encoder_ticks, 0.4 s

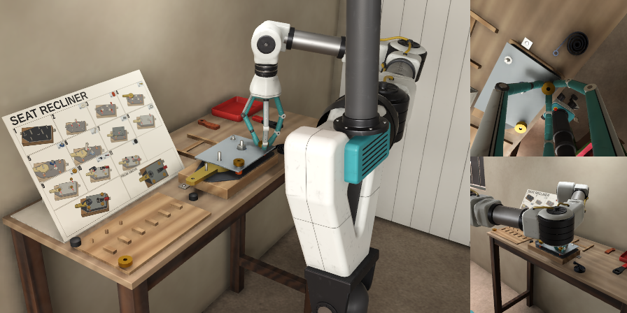R joints 97 81 -83 110 -88 98 22, 432 -386 67, 0 -1 -100, -99 -12 0, 23, tips 0 -18 198, 15 9 199, -15 9 198. Torso joints 279. Base. Camera -307 791 708, 52 -73 -44, -81 -58 1
3155,2975,1099,3304,1050,3163,2302,23,0,-18,198,15,9,199,-15,9,198,279,0,0,2048

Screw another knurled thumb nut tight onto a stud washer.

3158,2970,1094,3297,1053,3167,3003,8,0,-1,192,-9,-5,189,6,-8,188,280,0,0,2048
